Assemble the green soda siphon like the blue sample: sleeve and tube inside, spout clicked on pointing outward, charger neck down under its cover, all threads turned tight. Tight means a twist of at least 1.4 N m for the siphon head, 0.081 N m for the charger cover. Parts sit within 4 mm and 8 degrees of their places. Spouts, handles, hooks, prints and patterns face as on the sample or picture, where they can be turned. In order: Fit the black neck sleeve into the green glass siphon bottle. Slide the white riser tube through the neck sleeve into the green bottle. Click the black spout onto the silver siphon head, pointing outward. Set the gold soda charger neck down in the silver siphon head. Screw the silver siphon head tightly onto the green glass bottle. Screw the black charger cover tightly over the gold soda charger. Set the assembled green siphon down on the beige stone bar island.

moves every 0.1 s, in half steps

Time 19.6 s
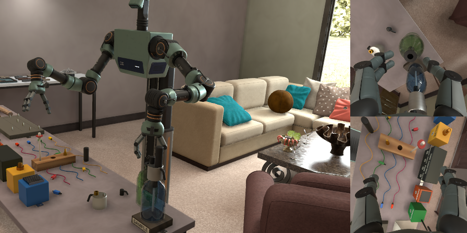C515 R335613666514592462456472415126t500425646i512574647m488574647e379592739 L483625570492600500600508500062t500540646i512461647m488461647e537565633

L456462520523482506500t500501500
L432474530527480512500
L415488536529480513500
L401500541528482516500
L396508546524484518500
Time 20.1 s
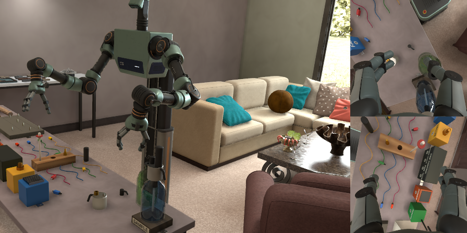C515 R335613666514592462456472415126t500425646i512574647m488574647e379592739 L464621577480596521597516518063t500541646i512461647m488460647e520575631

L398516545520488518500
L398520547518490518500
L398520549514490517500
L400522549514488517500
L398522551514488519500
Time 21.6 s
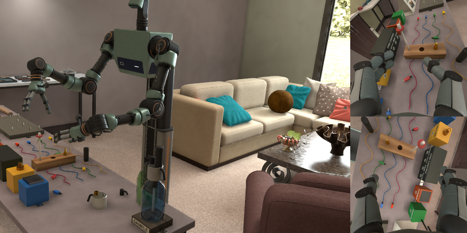C515 R335613666514592462456472415126t500425646i512574647m488574647e379592739 L379635623422548541558530576063t500541646i512461647m488460647e480599657

L413508556549468514500
L426506547549470512500
L439504540543476510500
L460502524529486505500
L477500514516492503500
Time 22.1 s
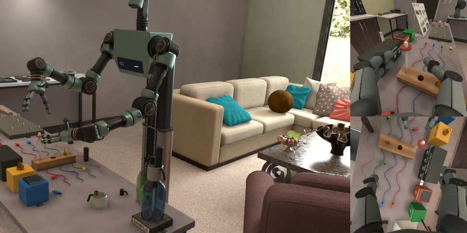C515 R335613666514592462456472415126t500425646i512574647m488574647e379592739 L362636632411526537539502592063t500541646i512461647m488460647e470600665

L493498507
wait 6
L502498500
hold
L502498500
hold
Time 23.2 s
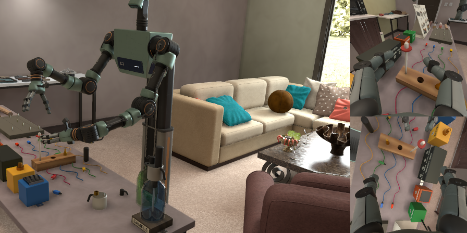C515 R335613666514592462456472415126t500425646i512574647m488574647e379592739 L362636633411526537538501592063t500541646i512461647m488460647e469600665

hold
L490498505t500496500i500504500m500504500
L479498510t500495500i500505500m500505500
L467498515t500495500i500505500m500505500
L461500516502498498500t500495500i500505500m500505500
L463498515t500495500i500505500m500505500
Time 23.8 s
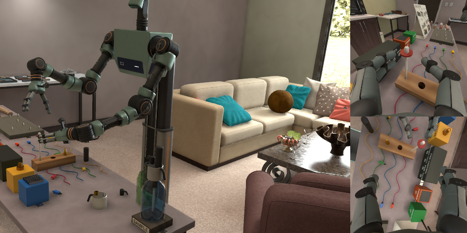C515 R335613666514592462456472415126t500425646i512574647m488574647e379592739 L355637635411526536538500593052t500535646i512466647m488466647e464598665

L471498515t500495500i500505500m500505500
L481498510t500495500i500505500m500505500
L489498507t500495500i500505500m500505500
Lt500494500i500506500m500505500
Lt500494500i500506500m500505500
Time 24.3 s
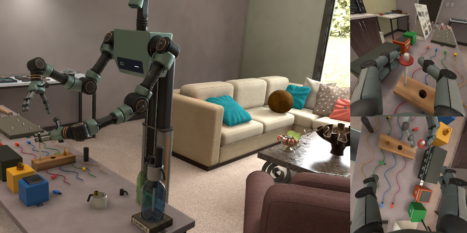C515 R335613666514592462456472415126t500425646i512574647m488574647e379592739 L350637637411526536537500593037t500527646i512473647m488473647e460596665

Lt500494500i500506500m500505500
Lt500494500i500506500m500505500
Lt500494500i500506500m500505500
L502496502t500494500i500506500m500505500
Lt500494500i500506500m500505500
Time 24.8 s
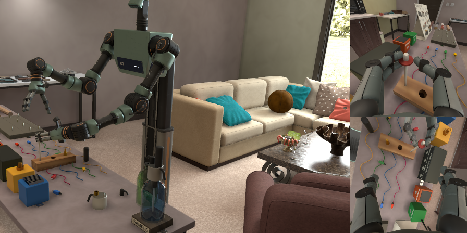C515 R335613666514592462456472415126t500425646i512574647m488574647e379592739 L350637637410526536537500593020t500518646i512482647m488480647e460596665

Lt500499500i500501500m500505500
Lt500498499i500502499m500501500
Lt500494498i500505498m500503499
Lt500490496i500507497m500504498
Lt500489496i500508497m500506497
